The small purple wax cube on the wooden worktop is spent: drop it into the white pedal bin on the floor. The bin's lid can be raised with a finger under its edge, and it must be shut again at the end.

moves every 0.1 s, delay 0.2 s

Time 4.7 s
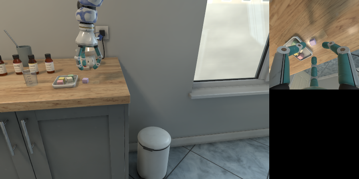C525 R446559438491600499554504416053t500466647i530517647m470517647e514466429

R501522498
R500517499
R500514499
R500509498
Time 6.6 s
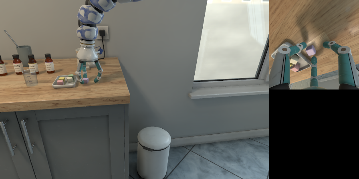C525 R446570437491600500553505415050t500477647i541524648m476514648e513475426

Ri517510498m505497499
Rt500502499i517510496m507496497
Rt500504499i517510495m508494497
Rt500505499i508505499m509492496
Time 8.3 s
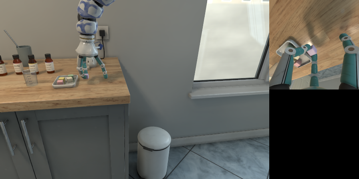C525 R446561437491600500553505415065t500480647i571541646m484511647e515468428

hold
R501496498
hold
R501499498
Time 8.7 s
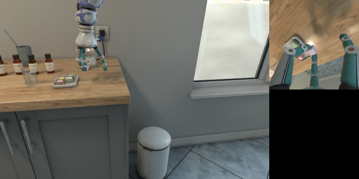C525 R446555438491600500553505415065t500480647i571541646m484511647e515465429

hold
R500498499500502500500
R499497500499505500500
R497496501499511499500
R495495502499516499500
R493494502500520498500
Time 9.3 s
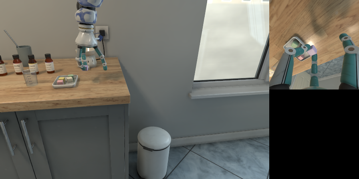C525 R445555438491600500549504413065t500480647i571541646m484511647e515465429

R492492502500523498500
R492491503500525498500
R493491504500526499500
R494491504501526499500
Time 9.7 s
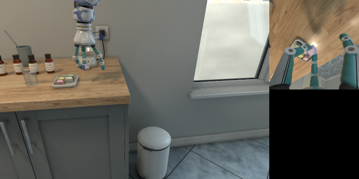C525 R443553439493600500530502405065t500480647i571541646m484511647e511465426

R495491504501526499500
R495491503502525499500
R497491504502525500500e489495489
R498491504502524500500e491496488
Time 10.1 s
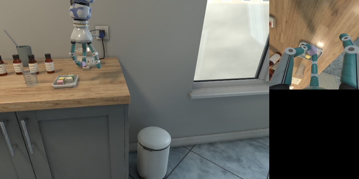C525 R441551441495600502502502400065t500480647i571541646m484511647e507462424

R500492505502525500500e490491487
R499492504502525500500e490481489
R501492503502525500500e494486492
R502490503503523501500e495491495
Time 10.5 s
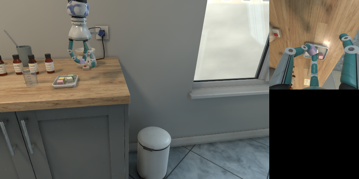C525 R440549443496600505475504403065t500480647i571541646m484511647e504461420

R503492502503519501500e499498497
R503495502502516501500e501503497
R502496502502514501500e499499500
R502496502502514501500e496490501
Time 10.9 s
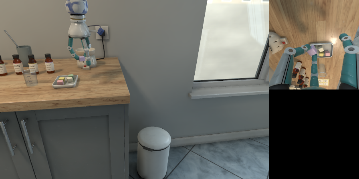C525 R440546444497600508450506414065t500480647i571541646m484511647e504459419

R501494503503517501500e499494499
R502493504503520502500e502501500
R505494505503523502500
R506493506503525503500
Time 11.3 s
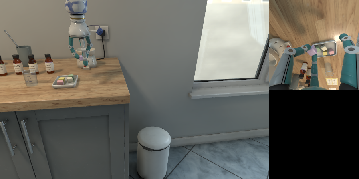C525 R440545445498599511437507422065t500480647i571541646m484511647e504459418

R507495504504525503500
R507495504504525504500
R508495505505525504500
R509495506505525504500
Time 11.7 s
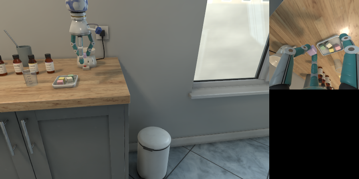C525 R441543447498599515419507442065t500480647i571541646m484511647e506466416

R510497506505525504500
R510496505505525505500
R511496504505525506500
R512497505506525506500
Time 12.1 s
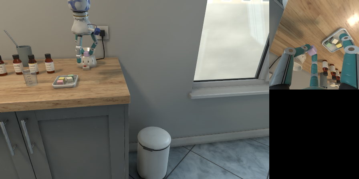C525 R444542450498598521405504471065t500480647i571541646m484511647e508472414

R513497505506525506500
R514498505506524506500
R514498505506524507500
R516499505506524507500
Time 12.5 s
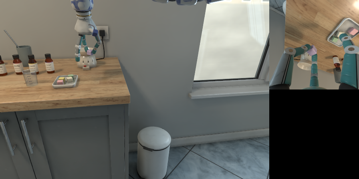C525 R448541452498596527400499498065t500480647i571541646m484511647e512478411

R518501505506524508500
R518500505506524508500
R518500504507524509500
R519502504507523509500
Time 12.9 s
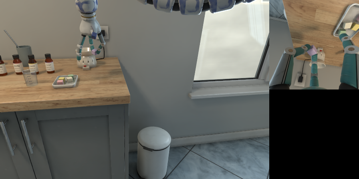C525 R453541454498594534404489524065t500480647i571541646m484511647e516485408

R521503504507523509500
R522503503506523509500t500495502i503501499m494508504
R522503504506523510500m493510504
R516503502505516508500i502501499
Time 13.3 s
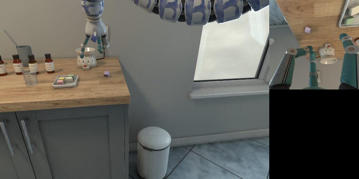C525 R459542456498591541415477547056t500486645i572542646m489502643e521492405

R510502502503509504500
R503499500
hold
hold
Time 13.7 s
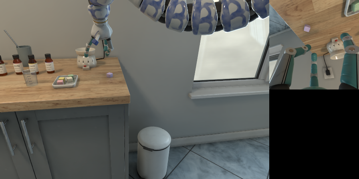C525 R463543457498590545424470557066t500481647i574542645m483510646e525497404

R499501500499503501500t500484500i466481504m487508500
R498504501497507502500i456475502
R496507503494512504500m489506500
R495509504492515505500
